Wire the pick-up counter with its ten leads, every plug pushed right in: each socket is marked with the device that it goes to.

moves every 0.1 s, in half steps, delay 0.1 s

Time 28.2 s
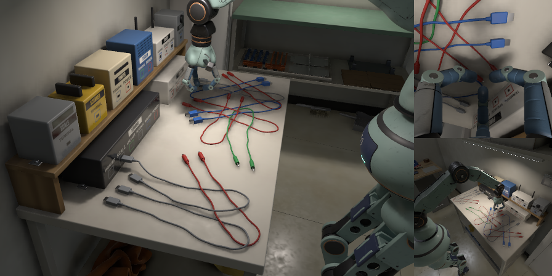C533 R500619523499600502403499525023t500481633i517510633m483510633e564509488

R530538572497506499500
R516538539
R507530512500502500500
R501516502
R500506500
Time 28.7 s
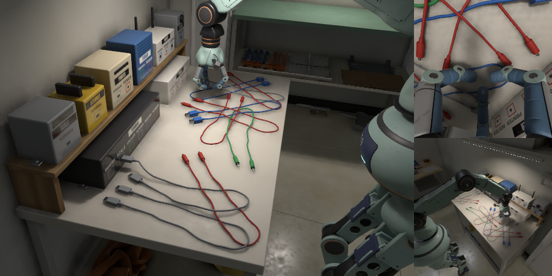C533 R506627536500600500405500530023t500481633i517510633m483510633e564516495

hold
hold
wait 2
R499500498
hold
hold
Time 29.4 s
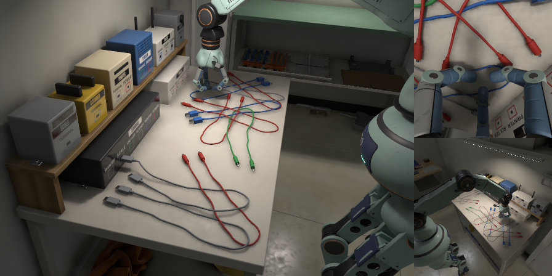C533 R506627535500600500405500530023t500481633i517510633m483510633e564516495

hold
R498506488500502500500t500502499i497498499m503498499
R495514474500504500500t500507496i490494494m510494494
R491524463500504500500t500503498i496498497m504497497
R491530457500506500500t500508495i490494493m510494493
R492532467t500498502i504502503m496502503
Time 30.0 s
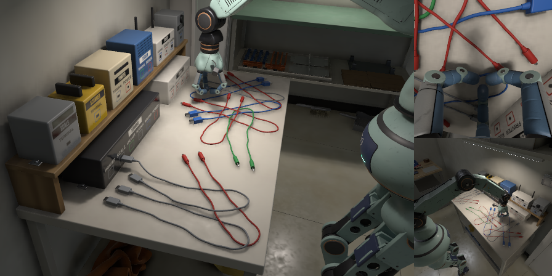C533 R504631529500600500405500532010t500486630i510506629m489506629e562516491

R496530484t500497503
R501524496i506504505m494504505
R499516498
Ri503503504
hold
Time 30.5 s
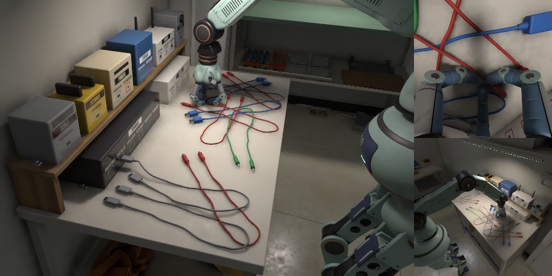C533 R504637526500600500406500534015t500484632i513508632m486508632e560519491

R500506500
hold
Rt500504501i497498501m503499501
hold
Rt500504501m504498501
Rt500504501i496498501m504498501
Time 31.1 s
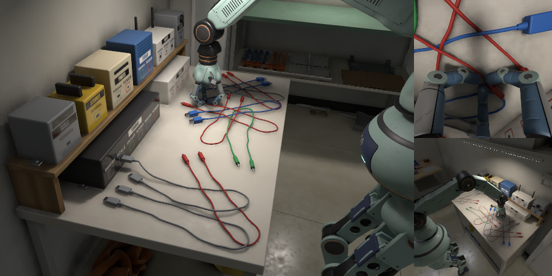C533 R504637526500600500406500534009t500488632i511506632m489506632e560519491

Rt500504500m504498500
Rt500504500i496498500m504498500
Rt500505500i496497500m501500500
Rt500505500i498498500
Rt500503498i496497497m504498497
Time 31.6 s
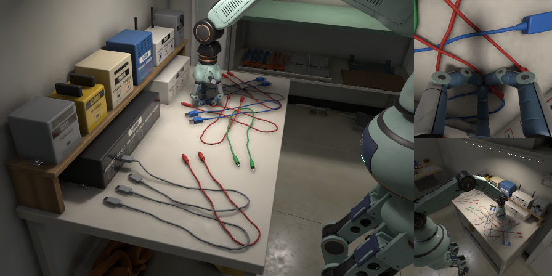C533 R504636526500600500406500534004t500492633i509506633m491505633e560519491

Rt500507494i489493491m512493491
Rt500512491i484489486m518490486
Rt500513490i483489485m518491485
Rm517491486
Rt500512491
